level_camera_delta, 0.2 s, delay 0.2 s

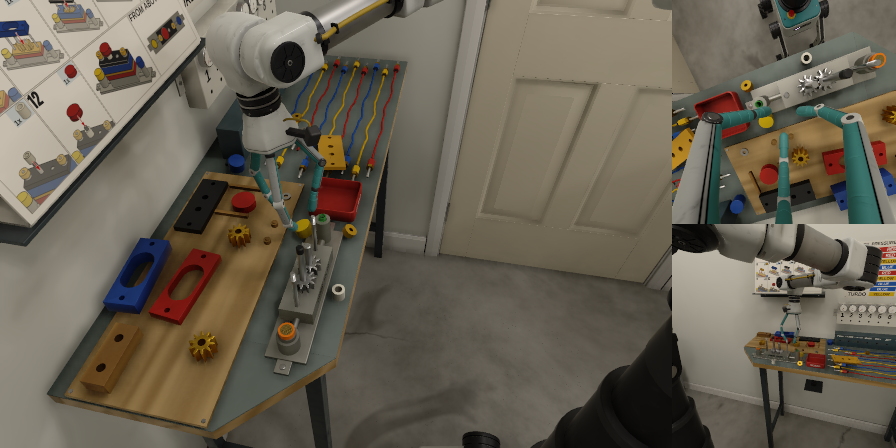R -85 566 574, 15 99 -6, -88 10 -46, 44, tips 0 -29 200, 25 14 200, -25 14 200. Base. Camera 663, -2 72 69, 100 3 0

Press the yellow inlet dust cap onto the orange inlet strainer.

R494557550500501481499t500500500i500500500m500500500 B500500500
